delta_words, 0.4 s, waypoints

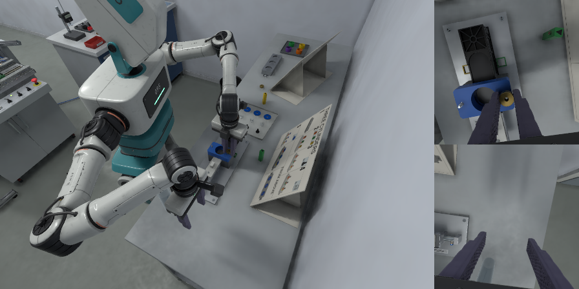R -96 664 276, 0 100 0, -47 0 -88, 72. L 21 762 584, 0 100 0, 86 0 -51, 24. Base. Camera 872, -3 77 63, 100 4 0

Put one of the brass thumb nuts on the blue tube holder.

R right 0 tipaway 0 L right 1 cw 35 close 24 B500500500
